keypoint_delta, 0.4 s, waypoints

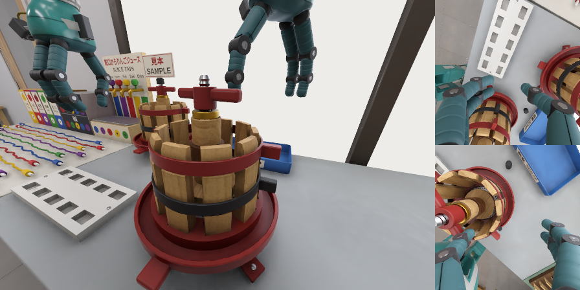R 80 5 238, 0 100 1, 87 -1 49, 114, tips 0 -65 146, 12 65 147, -12 65 147. L -254 30 297, 1 100 -1, 6 1 100, 45, tips 0 31 145, 12 -30 147, -12 -31 147. Base. Head 30 23. Camera 248, 0 38 92, 100 0 0

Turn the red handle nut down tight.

R440501473501500497501501498t500500500 L499500500t500500500i500500500m500500500 B500500500 E500500
